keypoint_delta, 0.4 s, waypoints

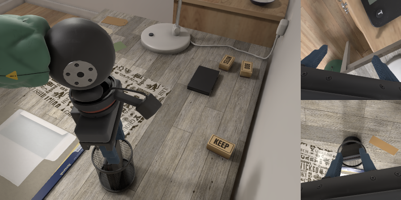R -69 383 243, 10 99 -1, -10 0 -99, 42. L 62 372 1106, 0 100 0, 31 0 -95, 110. Camera 510, -1 73 69, 100 1 0

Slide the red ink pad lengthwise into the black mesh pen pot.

R499494500501500500501500500 L501502499499499500499499500
